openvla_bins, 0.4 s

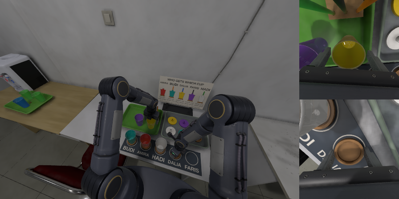R 186 379 712, 0 72 70, 71 -49 50, 71. L 13 175 819, 0 72 70, 90 30 -31, 91. Base. Camera 789, 0 -72 -70

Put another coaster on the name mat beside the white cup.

128 128 128 128 128 128 199 128 128 128 128 128 128 162 128 128 128
